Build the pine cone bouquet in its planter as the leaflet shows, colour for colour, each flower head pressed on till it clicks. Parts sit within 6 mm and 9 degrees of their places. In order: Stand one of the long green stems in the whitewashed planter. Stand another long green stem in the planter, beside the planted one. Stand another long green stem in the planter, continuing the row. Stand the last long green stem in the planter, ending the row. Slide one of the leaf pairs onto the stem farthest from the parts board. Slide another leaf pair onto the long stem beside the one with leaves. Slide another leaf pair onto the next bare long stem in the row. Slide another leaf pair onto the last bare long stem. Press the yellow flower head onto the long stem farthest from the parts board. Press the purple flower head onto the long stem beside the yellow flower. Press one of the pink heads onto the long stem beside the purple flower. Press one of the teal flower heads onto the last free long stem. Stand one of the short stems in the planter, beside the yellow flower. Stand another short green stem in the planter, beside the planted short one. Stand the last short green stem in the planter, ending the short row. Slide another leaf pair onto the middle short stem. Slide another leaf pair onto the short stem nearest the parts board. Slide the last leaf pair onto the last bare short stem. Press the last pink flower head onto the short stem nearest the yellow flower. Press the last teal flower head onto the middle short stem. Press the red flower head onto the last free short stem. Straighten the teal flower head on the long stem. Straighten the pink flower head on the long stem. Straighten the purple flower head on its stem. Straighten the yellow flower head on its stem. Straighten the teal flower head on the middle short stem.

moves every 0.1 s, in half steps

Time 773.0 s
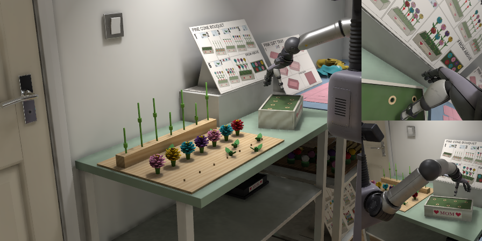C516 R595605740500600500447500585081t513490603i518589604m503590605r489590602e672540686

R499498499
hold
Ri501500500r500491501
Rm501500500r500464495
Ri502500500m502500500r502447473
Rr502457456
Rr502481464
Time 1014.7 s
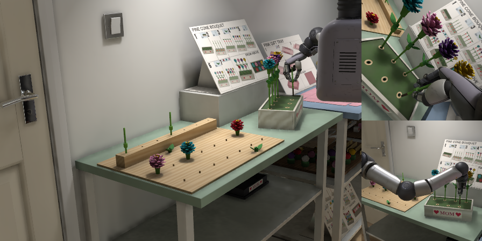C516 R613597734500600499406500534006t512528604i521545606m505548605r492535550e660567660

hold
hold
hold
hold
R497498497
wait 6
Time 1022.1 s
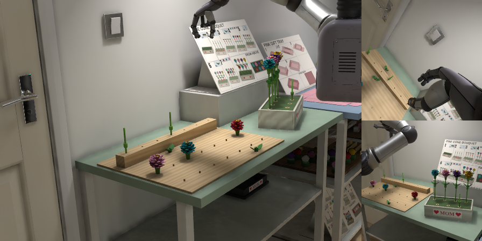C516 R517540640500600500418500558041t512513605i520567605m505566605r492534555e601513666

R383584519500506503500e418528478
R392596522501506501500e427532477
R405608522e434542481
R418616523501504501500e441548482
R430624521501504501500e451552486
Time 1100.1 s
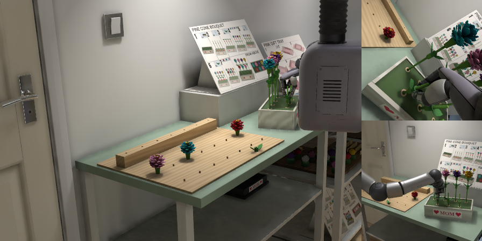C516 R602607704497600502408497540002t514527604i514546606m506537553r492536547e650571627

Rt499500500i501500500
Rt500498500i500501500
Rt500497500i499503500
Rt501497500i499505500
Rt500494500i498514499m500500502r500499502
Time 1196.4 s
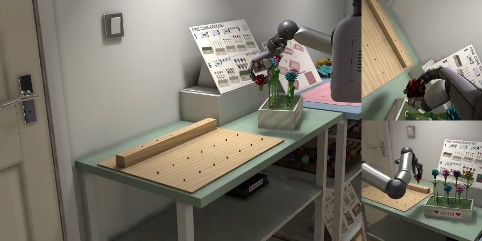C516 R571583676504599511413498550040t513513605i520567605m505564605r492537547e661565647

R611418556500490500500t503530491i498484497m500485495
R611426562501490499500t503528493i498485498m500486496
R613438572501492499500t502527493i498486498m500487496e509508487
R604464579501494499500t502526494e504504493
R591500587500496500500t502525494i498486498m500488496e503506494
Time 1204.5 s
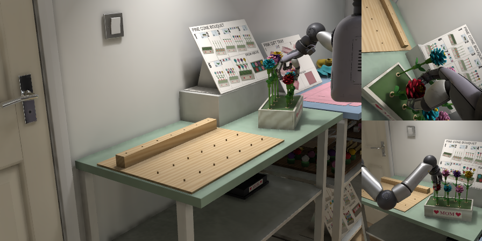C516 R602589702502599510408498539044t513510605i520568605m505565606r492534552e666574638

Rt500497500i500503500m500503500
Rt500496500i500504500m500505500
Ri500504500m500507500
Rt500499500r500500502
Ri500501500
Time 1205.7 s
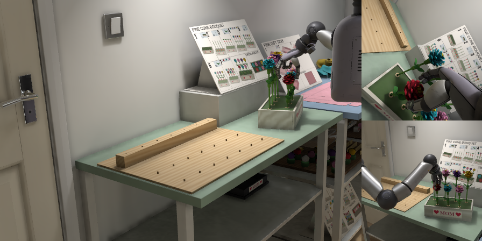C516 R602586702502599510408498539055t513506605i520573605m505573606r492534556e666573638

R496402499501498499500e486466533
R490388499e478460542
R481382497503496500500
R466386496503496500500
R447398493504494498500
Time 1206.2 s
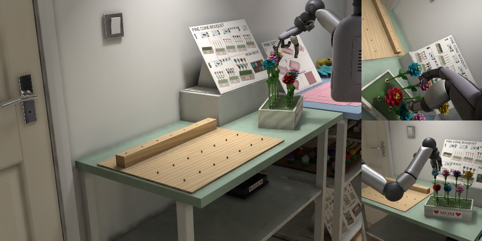C516 R600564702502599512407497537055t513505605i520574605m505573606r492534556e662565647

R424434491
R410474489503496497500
R417514490
R437536492
R464544492501498501500
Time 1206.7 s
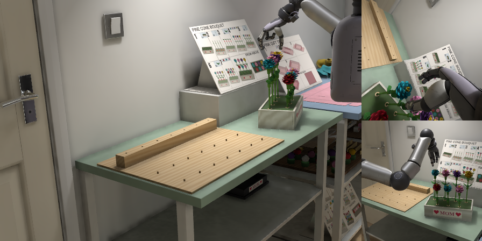C516 R585558701503599513406499535055t513505605i520574605m505573606r492534556e656556653

R484540494
R496526496
R499512499
hold
hold
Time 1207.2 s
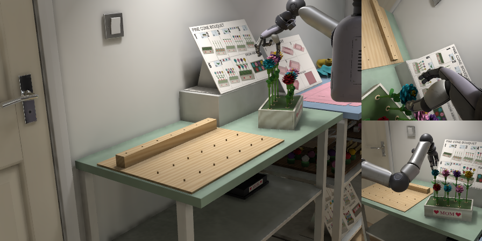C516 R582564700503599514406498534055t513505605i520574605m505573606r492534556e657557652

hold
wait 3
R500516506
R503534511500502500500
R505546512
R503542508e505518491
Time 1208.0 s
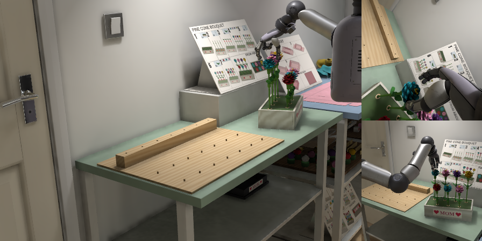C516 R583568701503599514406498535055t513505605i520574605m505573606r492534556e658558651

R500528503
hold
hold
hold
hold
Rt500503500i500496500m500495500
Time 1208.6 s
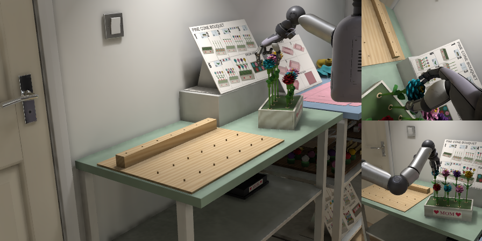C516 R583573702503599514406498535055t513505605i520573605m505573606r492534556e659560650

hold
Rt500503500i500495500m500495500
Rt499503500i500495500m500494500
Rt499499500i500495500m500499500
Ri500495500
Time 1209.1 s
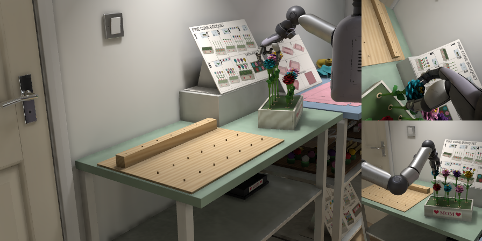C516 R583573702503599514406498535048t513506605i520566606m505568606r492534556e659560650

Rt500502500i500499500m500498499
Rt501508500i499499500m500495499r500500499
Rt501513499i499497499m500494498r500500497
Rt501513499i499495499m500494499
Rm500493499
Ri500494500r500500498
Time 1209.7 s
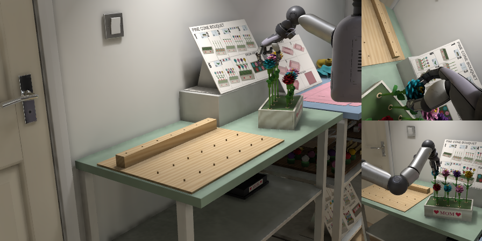C516 R583573702503599514406498535046t513508605i520566605m505567605r492534553e659560650

Rr500500498
Rr500500498
hold
Rt500512499r500500498
Rt500510499i499495499
R497500497t500508499i499496499m500495499r500500498
R496500499t500506499i499497499m500496499r500501498
Rt500506500i500498500m500497499r500501499
R497500497t500505500i500499500r500501501
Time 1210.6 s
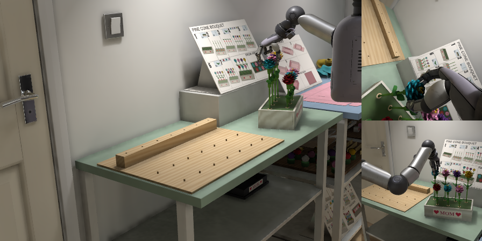C516 R583573702503599514406498535047t513507604i520566605m505566605r492535548e659560651

R501500490
R505500486t500504500m500498500r500500502
R505498486
Rr500499502
R501500496i500499500
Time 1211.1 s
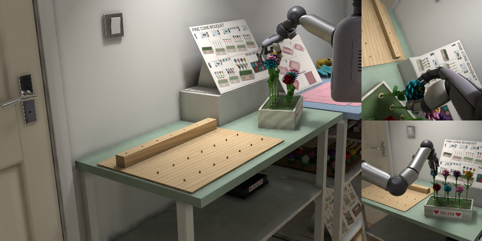C516 R583573701502599514406497535047t513507604i520566605m505567605r492535551e659561650

R500500497
hold
Rr500500501
Rt500503500
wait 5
R498500496
R498500493
hold
hold
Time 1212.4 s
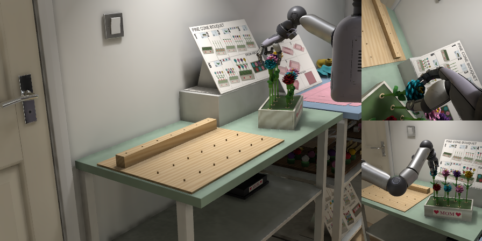C516 R583573700502599514406497535047t513507604i520566605m505567605r492534552e660561649

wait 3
Rt500503500i500499500
Rt500501500m500499500
Rt500499500i500501500m500501500
Rt500498500i500502500m500502500
Rt500497500i500504500m500504500
Rt500496500i500505500m500504500
Rt500498500i500506500m500506500r500500501
Rt500501500m500504500r500500502
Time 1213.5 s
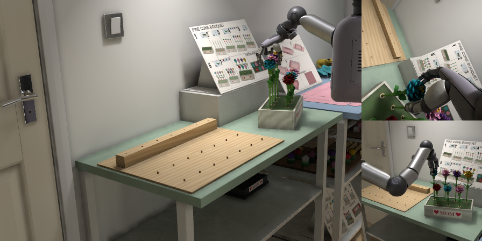C516 R584573700503599514406498535058t513502604i520573605m505573605r492534553e660561649

Rr500499503
hold
hold
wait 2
R500476497t500501500
R500454500
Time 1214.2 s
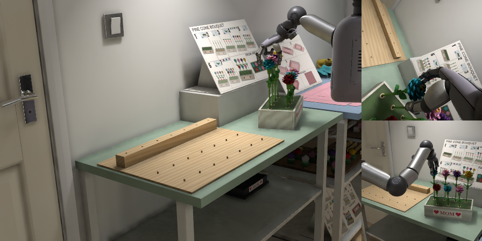C516 R584572700503599514406498535058t513504604i520574605m505574605r492533555e660561649

R504428514
R508420534
R515430559500498500500
R520452574
R521488570
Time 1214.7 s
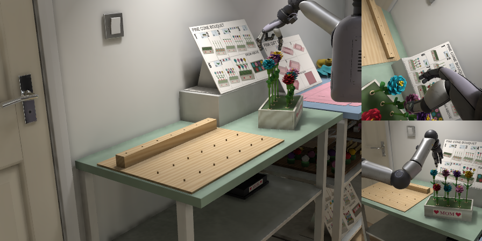C516 R586559708502599513406498534057t513505604i520574605m505574605r492533555e655554654

R517516556
R512532532501500499500
R504534514
R500524503
hold
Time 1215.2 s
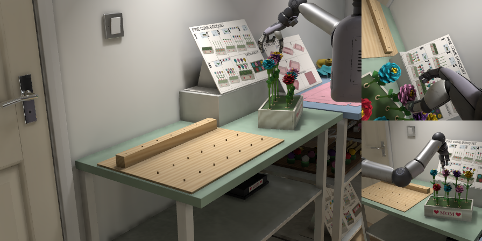C516 R588564716503599513406498534057t513505604i520574605m505574605r492533555e654553655

hold
hold
hold
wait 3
R502518504
R505534510
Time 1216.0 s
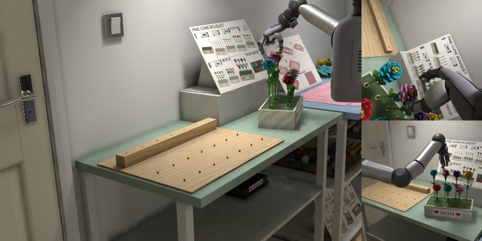C516 R588565716503599514406498534057t513505604i520574605m505574605r492533555e654553655

R506546511
R503542505
R501528501
hold
hold
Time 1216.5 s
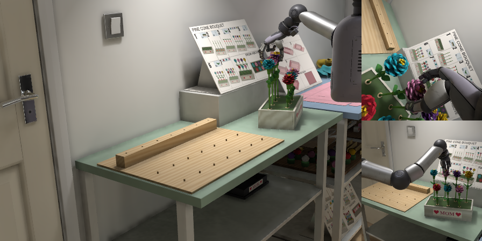C516 R589572717503599514406498534057t513505604i520574605m505574605r492533555e656555654

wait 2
Rt500505500i500495500m500495500
hold
Rt500505500i500495500m500495500
Rt500505500i500495500m500495500
Rt499500500i500495500m500495500
Rt500502500i500499500m500499500
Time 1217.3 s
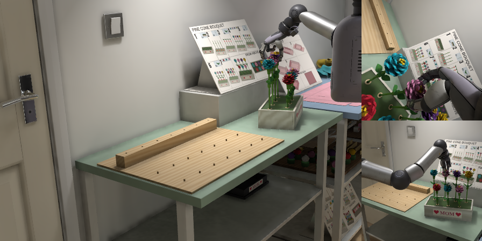C516 R589572717503599514406498534047t513509604i520568606m505568606r492533555e656555653

Rt500507500i499499500m500499499r500500499
Rt501513499i499497500m500497499r500500498
Rt501513499i499495500m500495499r500500497
Rt501512499i499493499m500493499
Rr500500498
Rr500500498
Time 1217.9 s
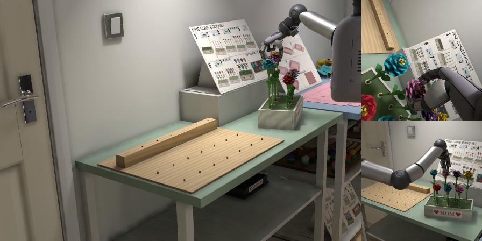C516 R589572717503599514406498534045t513510605i520567605m505567605r492533552e656555654

Rt501512499r500500498
hold
Rt501511499i500495500m500495499r500500498
R497500500t500509499i500496500m500496499
Rt500507499m500497499r500501498
Rt500506500i499497500r500501499
Rm500498500r500502500
R502500491t500505500i500498500r500501501
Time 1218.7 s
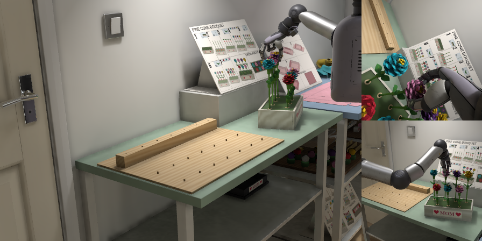C516 R589572718503599514406498534046t513510605i520568606m505568605r492535548e656555654

R505500486r500500502e504518493
R506500484e504518493
Rt501504500r500499502e501512496
hold
hold
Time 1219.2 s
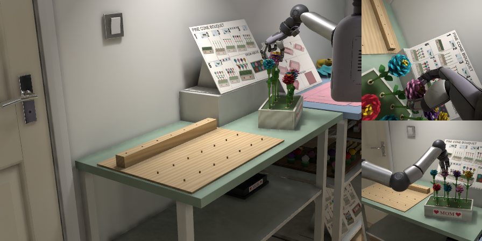C516 R590572716503599514406498534046t513509605i520568606m505568605r492534551e656557653

Rm500498500r500500501
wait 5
R498500496
R500500494
R500500494
hold
hold
hold
Rt500502500i500499500m500499500
Rt500501500i500499500m500499500
Rt500498500i500502500m500502500
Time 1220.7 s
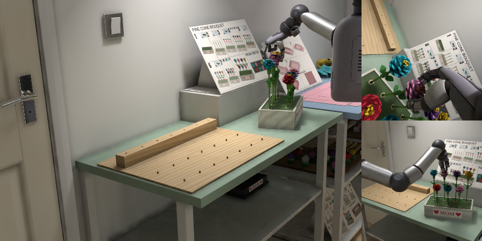C516 R590572715503599514406498534047t513509605i520568606m505568606r492534552e656558652

Rt500497500i500503500m500503500
Rt500496500i500505500m500505500
Ri500505500m500505500
Rr500500502
Rr500500503
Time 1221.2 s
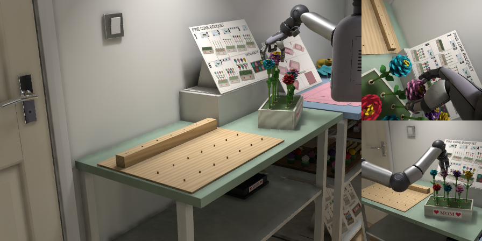C516 R590572715503599514406498534057t513505605i521574606m505574606r492534553e656558652

hold
hold
Ri499500500r500500501
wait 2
R498476496t500502500m500499500
R500454500t500510500i500497500m500495499r500500499
R502430515t500503500i500499500m500498500r500499500
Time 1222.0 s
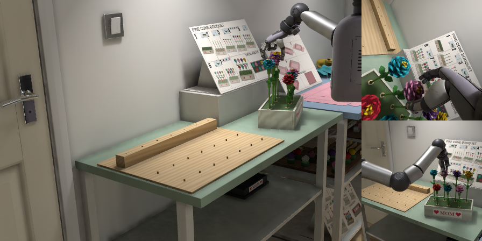C516 R590569715503599514406498534054t513507605i520574606m505573605r492534555e656557653

R508422536499502501500t500498500m500501500
R515434562r500500501
R518458575
R518492573
R514518556503500500500
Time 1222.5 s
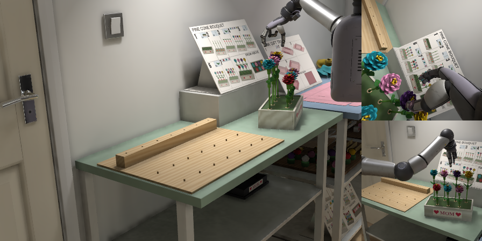C516 R593559727502599513406498535055t513506605i520573606m505574605r492534556e649546658

R509534532
R504534514
R500524503
R499512499500500500500
hold
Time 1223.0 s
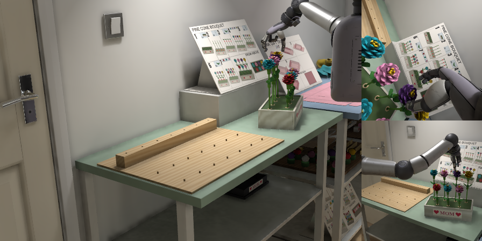C516 R594564731502599514406497535055t513506605i520573606m505574605r492534556e648546658

hold
hold
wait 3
R503516503
R505534510
R506546511501500499500
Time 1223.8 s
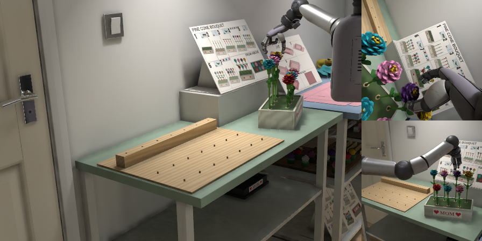C516 R594567732502599513406497535055t513506605i520573606m505574605r492534556e648546658

R503542505
R501526501
R500512497
hold
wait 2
Rt500504500i500497500m500495500
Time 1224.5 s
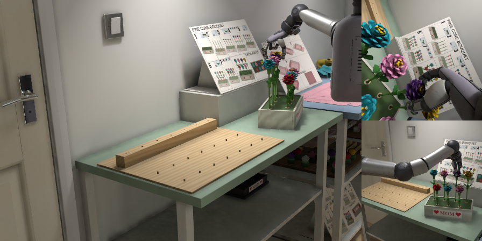C516 R595572733503599514406498535055t513506605i520573606m505574605r492534556e649548658

hold
Ri500497500m500495500
Rt500503500i500496500m500495500
Rt500503500m500495500
Rt500498500i500500499m500499500
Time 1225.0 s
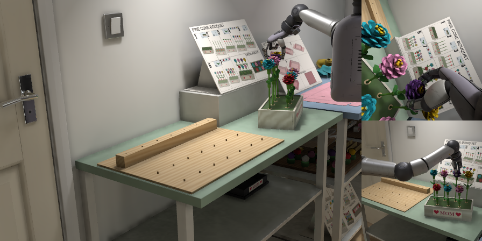C516 R595572733503599514406498535047t513508605i520569606m505567606r492534556e649548658

Rt500503500i500500499m500499500r500500499
Rt500509499i500498500m500497499r500500498
Rt501513499i500495500m500495499r500500497
Rt500511499
Rt500512499i499493500m500492499r500500498
Rr500500498
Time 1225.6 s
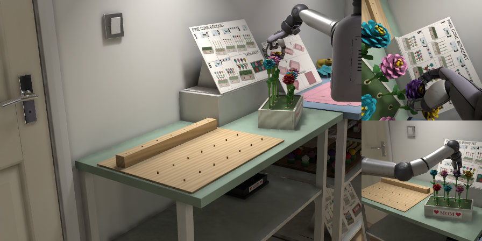C516 R594572733503599514406498535045t513510605i520568605m505567606r492534552e649548658

Rr500500498
Rm500493498r500500498
hold
Rr500500498
Rt501511499m500494499r500500498
R499500499t500509499i500496499m500495499r500501498
Rt500507499i500497499m500496499
Rt500506499r500501500
R498500496t500506500i500498500m500497499
R502500489t500505500r500500502
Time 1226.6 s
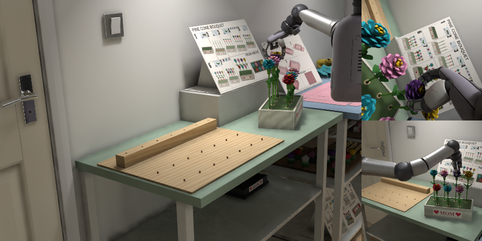C516 R594573733503599514406498535046t513509604i520568605m505566605r492535548e649548658

R506500484i500499500m500498500
R506500484t500505500r500500502
hold
Rt500504500r500500501
Rr500499501
hold
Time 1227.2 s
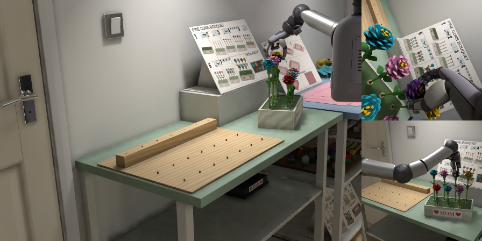C516 R595573731503599514406498535046t513509605i520568605m505567606r492534551e651550657

Rr500500501
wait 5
R501498496
R501498493
hold
hold
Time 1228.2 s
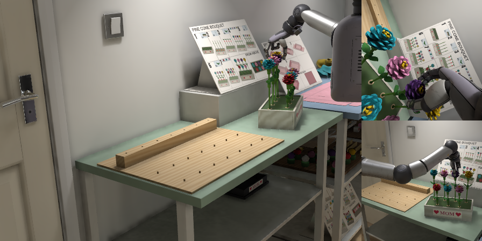C516 R596573731503599514406498535046t513509605i520568605m505567606r492535552e651550657

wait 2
Rt500502500i500499500m500499500
Rt500501500i500499500m500499500
Rt500498500i500502500m500502500
Rt500497500i500503500m500503500
Rt500496500i500505500m500504500
Ri500504500m500506500r500500501
Rr500499502
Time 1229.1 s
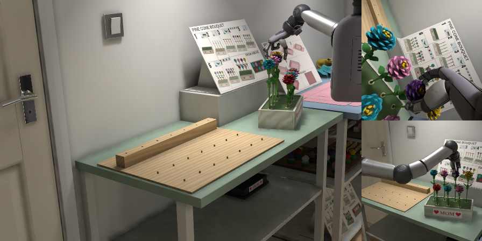C516 R596573731503599514406498535056t513504605i520573605m505572606r492535552e651550656

Rr500499503
Rt500501500
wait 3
R500478497
R499454499500502500500
R500426508500512500500
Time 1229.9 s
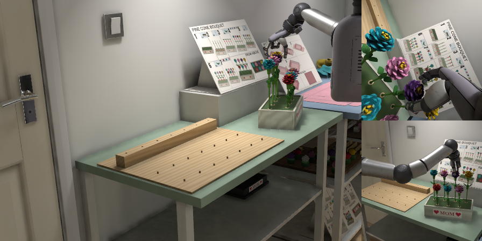C516 R596570731503599514406498535057t513505605i520574605m505574606r492534555e651549657

R501412517500524500500
R503420532500534500500
R505438542500542503500
R507466555499544501500
R509490562501544501500
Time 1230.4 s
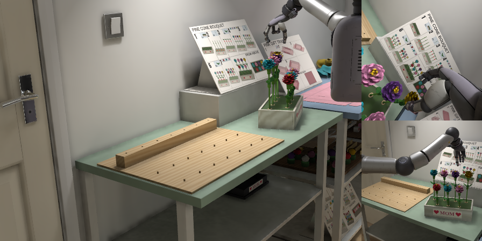C516 R597556738505599512417497555057t513505605i520574605m505574606r492534555e645541660

R510518560500538500500
R510540552501530499500
R508548534m500499500
R502544515503508500500
R502530504
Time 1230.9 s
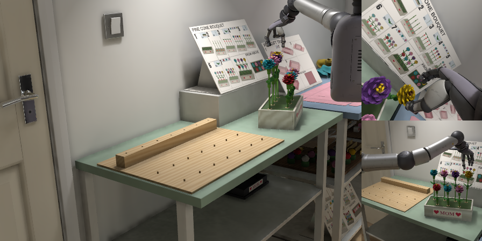C516 R598563748507599511429497570056t513505605i520574605m505574606r492534555e640537661

hold
hold
R498498496500500500500
hold
hold
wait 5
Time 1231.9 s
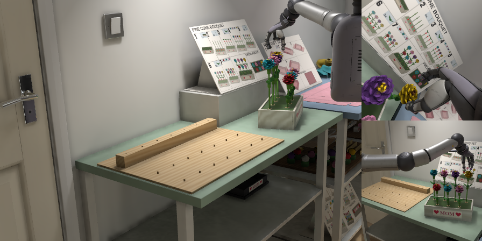C516 R598565748507599511429497571056t513505605i520574605m505573606r492534555e641538661

R506516503
R510534509
R512546508500502500500
R506542505
R503526500
